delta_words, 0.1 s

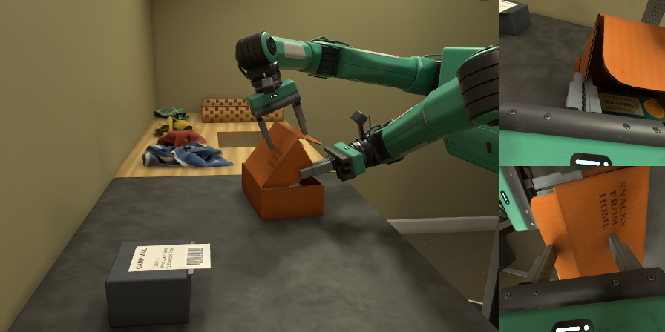R 90 211 970, 36 93 6, -92 37 -17, 75. L 123 277 896, -95 26 -19, -20 0 98, 2. Base. Camera 382, 0 28 96, 100 0 0

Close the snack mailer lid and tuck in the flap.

R left 9 down 19 near 2 tipleft 1 close 16 L right 1 down 1 away 1 tipaway 0 close 2 B500500500
